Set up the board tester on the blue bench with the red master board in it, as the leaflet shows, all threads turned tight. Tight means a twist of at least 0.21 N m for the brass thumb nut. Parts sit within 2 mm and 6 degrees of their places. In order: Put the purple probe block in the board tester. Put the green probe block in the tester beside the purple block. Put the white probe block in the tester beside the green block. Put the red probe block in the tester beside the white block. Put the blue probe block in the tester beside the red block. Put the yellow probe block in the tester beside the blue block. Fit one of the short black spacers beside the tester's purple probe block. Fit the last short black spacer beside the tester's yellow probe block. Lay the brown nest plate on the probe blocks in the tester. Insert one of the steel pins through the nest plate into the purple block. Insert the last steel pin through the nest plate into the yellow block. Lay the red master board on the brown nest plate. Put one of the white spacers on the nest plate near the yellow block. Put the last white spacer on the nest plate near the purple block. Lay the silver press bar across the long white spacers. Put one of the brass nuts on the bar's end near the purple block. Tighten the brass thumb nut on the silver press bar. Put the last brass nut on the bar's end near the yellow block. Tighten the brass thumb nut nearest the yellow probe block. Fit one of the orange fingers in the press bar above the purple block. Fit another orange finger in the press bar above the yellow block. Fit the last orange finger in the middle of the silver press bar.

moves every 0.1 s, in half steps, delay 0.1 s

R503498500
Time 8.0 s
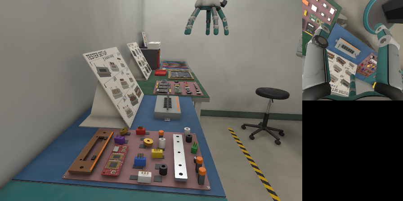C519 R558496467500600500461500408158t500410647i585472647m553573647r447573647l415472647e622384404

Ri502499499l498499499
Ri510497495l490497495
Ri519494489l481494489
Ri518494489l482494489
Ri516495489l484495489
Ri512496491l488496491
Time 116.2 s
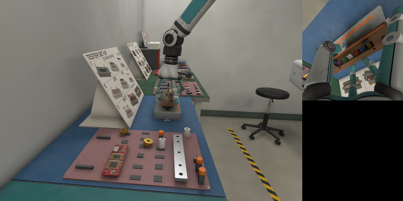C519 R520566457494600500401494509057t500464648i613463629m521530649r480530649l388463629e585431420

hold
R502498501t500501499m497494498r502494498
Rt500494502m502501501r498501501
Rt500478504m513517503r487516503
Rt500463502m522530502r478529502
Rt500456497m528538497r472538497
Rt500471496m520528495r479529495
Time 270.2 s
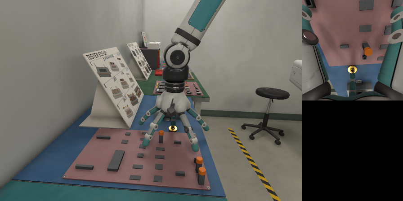C519 R519577388500600500456500590158t500381627i611464630m569595630r456561646l388464629e577430387

R502488494r504492501
R502490494r504492501
R502492494r505491502
Rr505491502
Rr505491502
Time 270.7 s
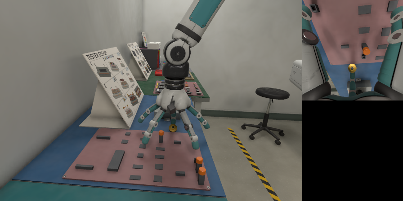C519 R519574387500600501456500590158t500381627i611464630m569595630r457560646l388464629e578428386

Rr505491502
hold
Rr505492502
R503496497
R502492494r505492501
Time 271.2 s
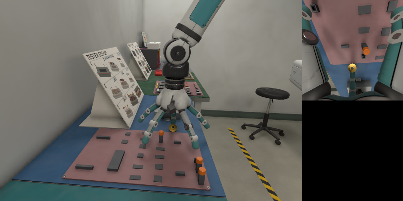C519 R519574387500600501456499590158t500381627i611464630m569595630r457559647l388464629e578428386

R502492491
R502492491r504494500
R502494491
R502496491r502497500
R502498494r500500499
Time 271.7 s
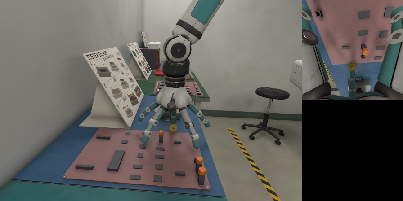C519 R518572385500600501456499590158t500381627i611464630m569595630r459557647l388464629e579427385

Rr498503500
R503500500r497504500
Rr497504500
Rr497503501
Rr499500501
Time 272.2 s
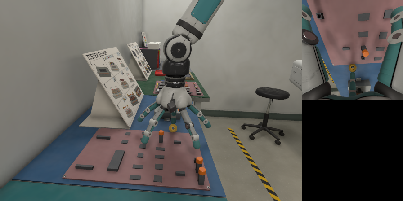C519 R518572384500600500456500590158t500381627i611464630m569595630r454563646l388464629e579427385

R503496497r501497501
R501496493r504495500
R501496490
R501494490r504495500
R501494490r505495500
